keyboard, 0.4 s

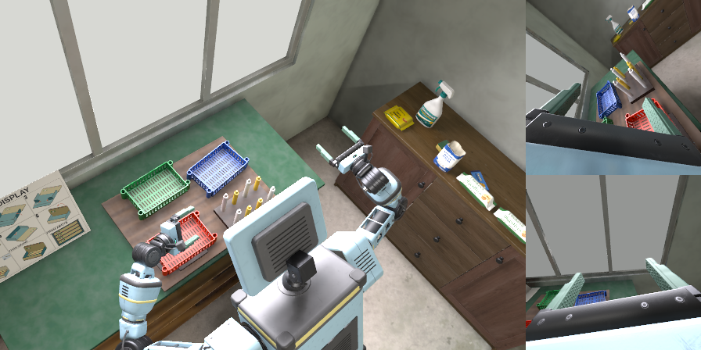R 448 1213 922, -61 7 79, 77 -17 61, 110. L -5 1463 679, 65 28 70, 21 82 -53, 110. Base. Camera 2545, 14 84 52, 99 -16 0

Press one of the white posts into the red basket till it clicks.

L> a20 f19 w24 i12 e5 j23
